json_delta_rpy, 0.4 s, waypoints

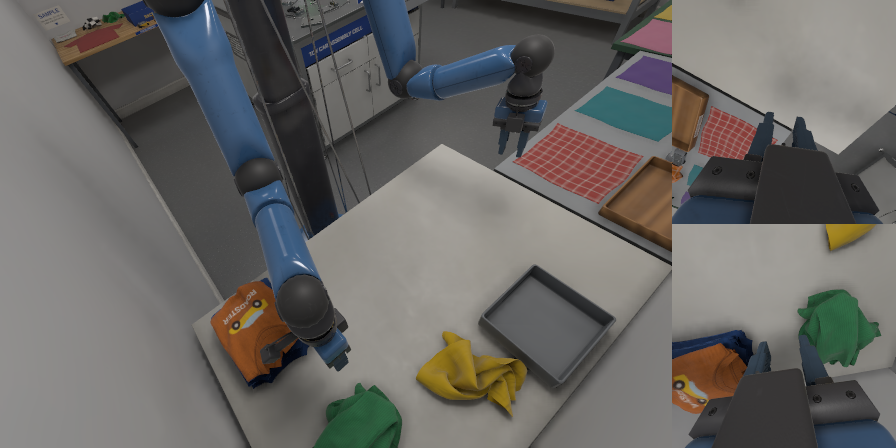R 569 -354 146, 5 0 -100, 100 0 5, 42. L 499 281 212, 8 0 -100, -94 -34 -8, 30. Base. Camera 790 -385 796, -56 28 -78, 61 78 -16

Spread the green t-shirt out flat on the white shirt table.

{"right": {"position": {"x": 55.1, "y": 22.7, "z": -19.1}, "rotation": {"roll": 0.1, "pitch": -0.3, "yaw": 0.0}}, "left": {"position": {"x": 0.1, "y": 0.0, "z": -0.2}}, "base": {"forward": 0.0, "left": -0.1, "turn_left": 0.0}}
